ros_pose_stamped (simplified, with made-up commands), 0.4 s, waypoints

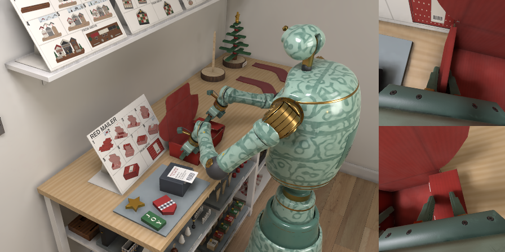R 537 -135 99, 50 6 -86, 1 -100 -6, 36. L 535 99 26, 47 0 -88, -1 -100 -1, 17. Base. Camera -242 1354 1143, 43 -72 -54, -86 -51 1
right_pose: {position: {x: 0.5373, y: -0.1347, z: 0.0992}, orientation: {x: -0.965, y: 0.002, z: -0.261, w: 0.030}}
right_gripper: {position: 0.0363}
left_pose: {position: {x: 0.5347, y: 0.0988, z: 0.0263}, orientation: {x: -0.970, y: 0.005, z: -0.244, w: 0.003}}
left_gripper: {position: 0.0167}
base: {forward: 0.0000, left: 0.0000, turn_left: 0.000}

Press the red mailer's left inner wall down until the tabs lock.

right_pose: {position: {x: 0.5384, y: -0.1343, z: 0.0978}, orientation: {x: -0.965, y: 0.002, z: -0.259, w: 0.029}}
left_pose: {position: {x: 0.5341, y: 0.0997, z: 0.0088}, orientation: {x: -0.968, y: 0.006, z: -0.250, w: 0.005}}
